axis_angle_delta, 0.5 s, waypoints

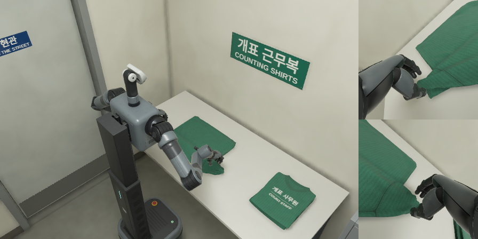R 421 -286 113, -1 0 -100, 100 -1 -1, 40, tips 17 19 124, 26 75 125, 6 75 125, -15 75 121. L 425 282 117, 0 0 -100, -100 7 0, 39, tips 17 -19 124, 26 -75 125, 6 -75 125, -15 -75 121. Base. Camera -599 -1172 1668, 48 58 -65, 75 -66 -4

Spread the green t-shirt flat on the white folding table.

right position: -5.3 9.1 -1.9; rotation: 0.02 0.01 1.00 19.6; gripper: 4.0; thumb: 0.0 0.0 0.0; index: 0.0 0.0 0.0; middle: 0.0 0.0 0.0; ring: 0.0 0.0 0.0
left position: -4.2 -10.5 -2.1; rotation: -0.01 0.00 -1.00 17.1; gripper: 4.0; thumb: 0.0 0.0 0.0; index: 0.0 0.0 0.0; middle: 0.0 0.0 0.0; ring: 0.0 0.0 0.0
base: 0.0 0.0 0.0
